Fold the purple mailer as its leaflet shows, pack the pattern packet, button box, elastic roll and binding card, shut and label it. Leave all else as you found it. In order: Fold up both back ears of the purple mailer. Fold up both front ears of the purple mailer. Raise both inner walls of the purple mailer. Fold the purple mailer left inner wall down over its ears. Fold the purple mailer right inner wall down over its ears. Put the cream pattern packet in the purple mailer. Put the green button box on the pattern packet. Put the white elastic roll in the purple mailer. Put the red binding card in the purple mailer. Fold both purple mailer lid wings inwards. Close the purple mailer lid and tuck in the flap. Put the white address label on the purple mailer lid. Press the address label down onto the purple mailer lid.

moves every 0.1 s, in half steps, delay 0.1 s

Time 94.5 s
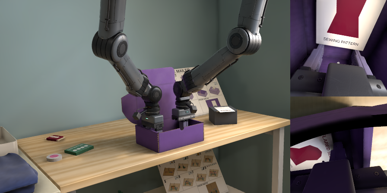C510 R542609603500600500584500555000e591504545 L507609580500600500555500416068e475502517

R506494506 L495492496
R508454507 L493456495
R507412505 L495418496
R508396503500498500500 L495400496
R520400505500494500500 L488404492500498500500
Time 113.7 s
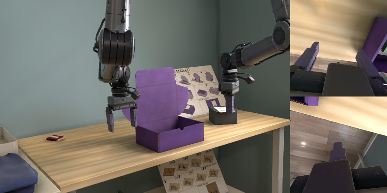C510 R591580588499600500552501586000e617500507 L475584558501600501582498557092e483503474

R521500459 L398498487500474500500
R521500459 L397498510497474501500
R519500458 L399496532497476501500
R518500460500498500500 L402496542500476500500
R519500458 L402502544500476500500
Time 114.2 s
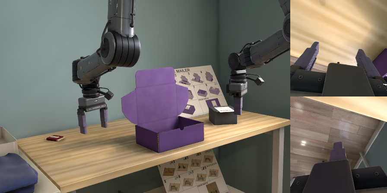C510 R596579576499600500551501586000e621494496 L447584559501600501567499575092e485505482

R519500458 L403510540499476502500
R519500458e504474463 L409532529499474502500
R520500456 L421558514500474500500
R520500456 L434578502500476500500
R520502461 L448582492499478502500
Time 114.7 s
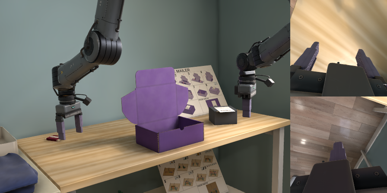C510 R601579564499600500551501586000e623487487 L423593567502600501547499588092e471504499

R512500477 L471554492501486503500
R505500493
R500500500
hold
L501502498
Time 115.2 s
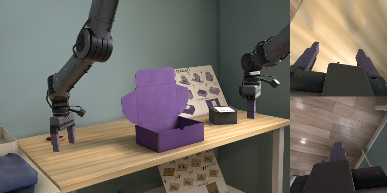C510 R604579560499600500551501586000e625484483 L418602566501600501539499592092e464502504

hold
B503500500
B513502500
B526503499
L495496507500500500500 B539505498
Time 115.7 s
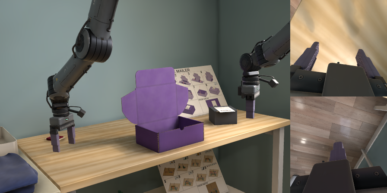C510 R602579563499600499551501586000e624484485 L417603568501600501539499592092e463502506

B549506498
B556507498
B560507498
B561507498
B558507498
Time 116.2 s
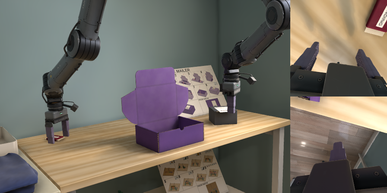C510 R589579589499600500551501586000e612484509 L404603596501600501540499592092e451502531

B551506498
B542505498
B531503499
B517502499
hold
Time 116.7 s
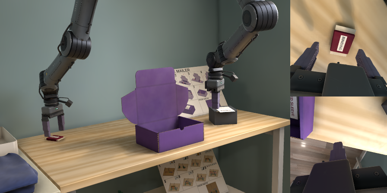C510 R579579611499600500552501585000e600484532 L394602619501600501541499591092e439502556

hold
hold
hold
hold
hold
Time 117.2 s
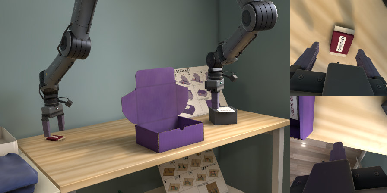C510 R580579611499600500552501585000e600484533 L394603619501600501541499591092e439502556

L496528507500496500500
L489552513497492501500
L490536511
L495510503
hold
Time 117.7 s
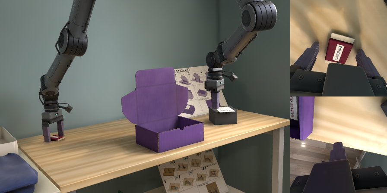C510 R579579611499600500552501585000e600484533 L392610621500600500537500593092e435499565

hold
L501500503500500500460
L502500501500500500460
L500500500500500500460
hold
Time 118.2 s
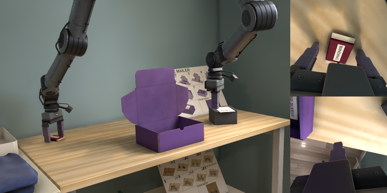C510 R580579611499600500552501585000e600484533 L393610620500600500538500593084e435499565

L500500500500500500460
L500500500500500500460
L500500500500500500490
L500500500500500500490
L500500500500500500490
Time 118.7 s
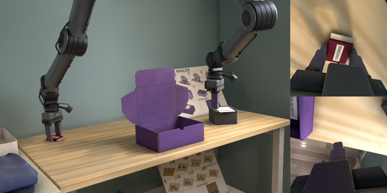C510 R579579611499600500552501585000e600484533 L392610620500600500538500593055e435499565

hold
L502494501
L511460498500502500500
L525424496500504500500e533522433
L535410489500508500500
L543408485500510500500
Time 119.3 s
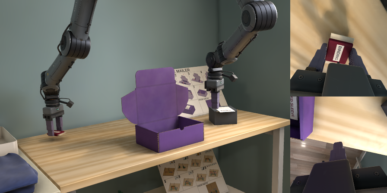C510 R580579611499600500552501585000e600484533 L395601620500600500539500592055e439502557

L557424469501510498500
L567442451498510499500
L571468433498510499500
L574488426498510499500
L573498421498510499500
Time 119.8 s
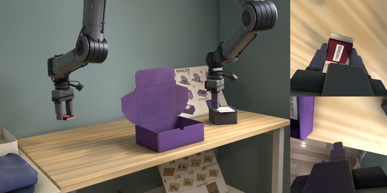C510 R579579611499600500552501585000e600484533 L413583607500600500548500588054e461505535

L573502421500510500500
L570502422501510498500
L570502422501508498500
L572504423500508500500e507458403
L571504421500510500500e491448400
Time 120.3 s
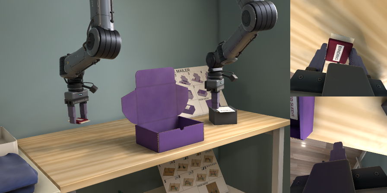C510 R580579611499600500552501585000e600484533 L431583588500600500555500583054e470499515

L571502421500510500500e485444406
L572502423501508498500e468438413
L572502423501508498500e453436421
L570502424500508500500e453436433
L579504434500510500500
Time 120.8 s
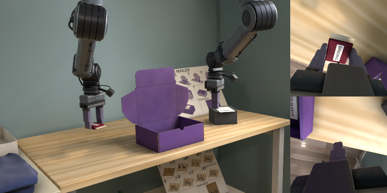C510 R579579611499600500552501585000e600484533 L450583566500600500562500578054e462483490

L589502448500512500500
L592500483500512500500
L595498517500512500500
L593498544500510500500
L589496555500510500500
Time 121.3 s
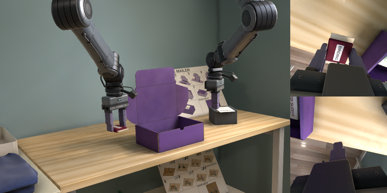C510 R580579611499600500552501585000e600484533 L477584559500600500571500571054e452481490

L586496558500510500500
L587496561500510500500
L587498561498510499500
L587498561498512499500
L587496561500512500500
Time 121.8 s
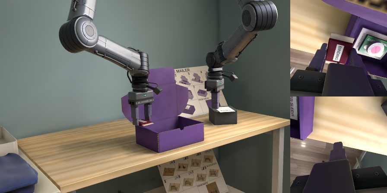C510 R580579611499600500552501585000e600484533 L499583574500600500577500564054e453495508

L585496560501510498500
L583508560501510498500
L579522554500510500500
L554552539
L523580518e560498510
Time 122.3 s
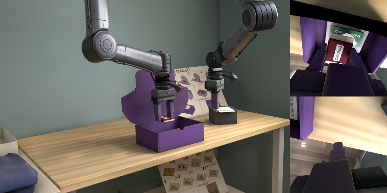C510 R580579611499600500552501585000e600484533 L522585590500600500583500556054e466504530

L506572500
L499544497501500498500
L499518497
hold
hold
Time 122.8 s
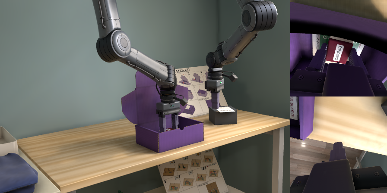C510 R580579611499600500552501585000e600484533 L525599592500600500583500555054e476503531

L500500500
L500502500500500500538
hold
hold
hold
hold
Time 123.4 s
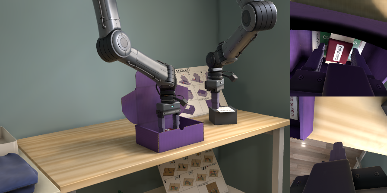C510 R579579611499600500552501585000e600484533 L525600592500600500583500555080e476503531

hold
L500496500
L500470500
L500442500
L501430498
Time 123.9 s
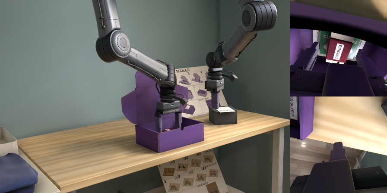C510 R580579611499600500552501585000e600484533 L525597592500600500583500555092e475503531

L501430498
L501456498
L501484498
hold
hold
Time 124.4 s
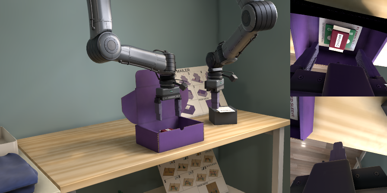C510 R580579611499600500552501585000e600484533 L526583592500600500583500555092e468504532

B499500500
B494498501
B484495504
B473491507
B462488509
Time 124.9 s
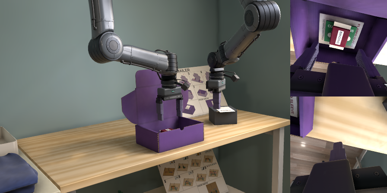C510 R582579608499600500551501586000e602484531 L528583588500600500583500556092e470504530

B453485511
B446483513
B442481514
B440480515
B441481515
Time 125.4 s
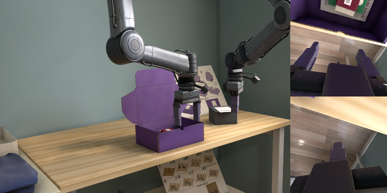C510 R597579586499600500547501588000e620484512 L544583564500600500580500560092e487504505

B444482514
B450484512
B458486510
B468490508
B479493505
